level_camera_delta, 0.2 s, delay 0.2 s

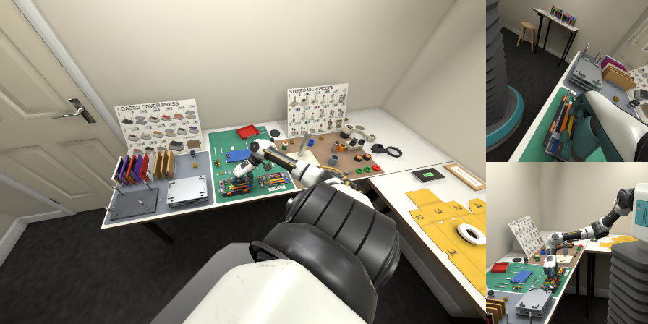R 0 682 433, 1 98 -21, -98 -4 -20, 17, tips 17 24 107, 17 69 107, 6 44 74, -10 41 66, -21 39 60. Base. Head -47 49. Camera 1504, 0 76 65, 100 0 0

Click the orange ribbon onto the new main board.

R483500499501499495500t500500500i500500500m499500500r500500500l500500499 B500500500
